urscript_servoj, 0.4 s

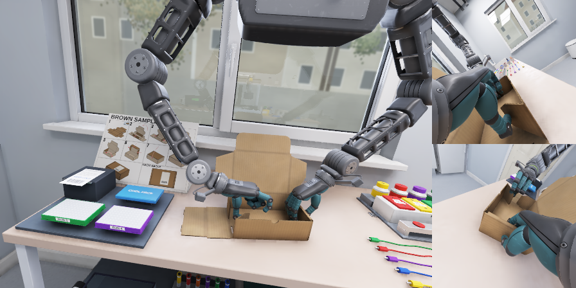R joints 16 44 -115 96 -11 -13 21, -33 -123 849, -10 -3 -99, -14 99 -1, 4, tips 20 57 112, 25 75 125, 3 76 131, -14 76 123. L joints -8 38 -99 78 25 33 -31, -98 40 878, 3 -52 -85, -2 85 -52, 41, tips 12 -5 110, 17 -78 107, 6 -43 74, -10 -40 66. Torso joints 668. Base. Camera -611 145 1230, 96 7 -27, 10 -99 9
servoj([0.2862, 0.7625, -2.0108, 1.6676, -0.1844, -0.2243, 0.3657]) # right
rq_move(245) # right
set_thumb([0.020, 0.057, 0.112]) # right
set_index([0.025, 0.075, 0.125]) # right
set_middle([0.003, 0.076, 0.131]) # right
set_ring([-0.014, 0.076, 0.123]) # right
servoj([-0.1319, 0.6715, -1.7269, 1.3549, 0.4444, 0.5677, -0.5479]) # left
rq_move(146) # left
set_thumb([0.012, -0.005, 0.110]) # left
set_index([0.017, -0.078, 0.107]) # left
set_middle([0.006, -0.043, 0.074]) # left
set_ring([-0.010, -0.040, 0.066]) # left
set_torso([0.668])
set_base([0.000, 0.000, 0.0000])

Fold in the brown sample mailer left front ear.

servoj([0.2813, 0.7506, -2.0092, 1.6561, -0.1800, -0.2471, 0.3690]) # right
rq_move(255) # right
set_thumb([0.023, 0.076, 0.097]) # right
set_index([0.023, 0.060, 0.122]) # right
set_middle([0.003, 0.068, 0.129]) # right
set_ring([-0.014, 0.071, 0.122]) # right
servoj([-0.0790, 0.6170, -1.8213, 1.2674, 0.3642, 0.6933, -0.4609]) # left
rq_move(161) # left
set_thumb([0.016, -0.011, 0.111]) # left
set_middle([0.006, -0.044, 0.073]) # left
set_ring([-0.010, -0.040, 0.065]) # left
set_base([0.000, 0.000, 0.0001])
